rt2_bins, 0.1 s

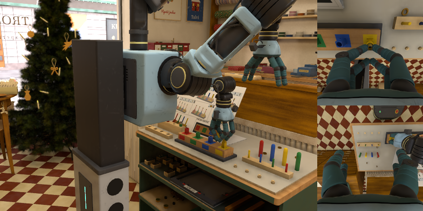R 388 -271 356, 0 0 -100, 0 100 0, 112, tips 19 -66 131, 19 66 131, -19 66 131, -19 -66 131. L 381 -112 98, 1 -1 -100, 0 -100 1, 5, tips 19 11 130, 19 -11 130, -19 -7 129, -19 6 129. Base. Camera -483 -801 481, 60 77 -23, 79 -61 1

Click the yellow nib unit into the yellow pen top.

0 128 128 128 128 128 128 0 128 128 128 128 128 128 128 128 128 128 128 128 128 128 127 128 128 128 255 128 128 128 128 128 128 128 128 128 128 128 128 128 128 128
